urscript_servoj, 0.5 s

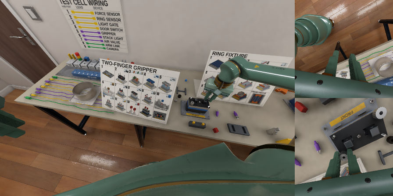R joints 69 84 -80 112 -126 91 -138, 367 -443 100, 0 0 -100, 65 76 0, 17. L joints 92 73 -62 137 160 -137 52, 304 295 296, 0 0 -100, 91 40 0, 25. Torso joints 373. Base. Camera 126 -19 552, 59 -15 -80, -25 -97 0
servoj([1.2043, 1.4746, -1.3954, 1.9564, -2.1933, 1.5854, -2.4096]) # right
rq_move(216) # right
servoj([1.6083, 1.2763, -1.0859, 2.3886, 2.7913, -2.3934, 0.9075]) # left
rq_move(198) # left
set_torso([0.373])
set_base([0.000, 0.000, 0.0000])

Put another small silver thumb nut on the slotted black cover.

servoj([1.1547, 1.4695, -1.3388, 1.9608, -2.2089, 1.6014, -1.5940]) # right
rq_move(228) # right
servoj([1.6070, 1.2777, -1.0851, 2.3881, 2.7904, -2.3929, 0.9052]) # left
